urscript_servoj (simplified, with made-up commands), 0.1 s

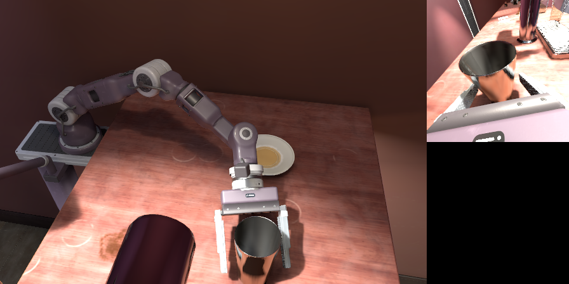R joints 13 56 -14 63 -59 44 -82, 661 -401 52, 18 -83 -53, -98 -22 1, 110. Camera 640 -760 722, -11 71 -70, 99 14 -1
servoj([0.2225, 0.9788, -0.2381, 1.0940, -1.0256, 0.7729, -1.4361])
rq_move(0)

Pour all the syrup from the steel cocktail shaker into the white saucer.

servoj([0.2165, 0.9730, -0.2406, 1.1030, -1.0259, 0.7739, -1.4319])
